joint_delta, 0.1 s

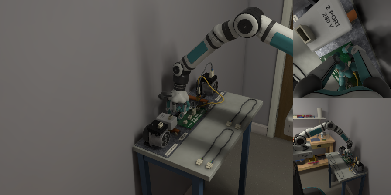R joints 0 60 76 21 43 71, 703 68 44, 3 25 -97, 8 -97 -24, 39, tips 0 28 100, 13 -5 147, 16 22 108, -16 22 108, -13 -4 146. Torso joints 805. Base. Camera -16 1241 1010, 52 -68 -52, -82 -56 -9

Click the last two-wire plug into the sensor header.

R503498499502504470499t500500500i500501500m500500501r500500501l500500500 B500500500
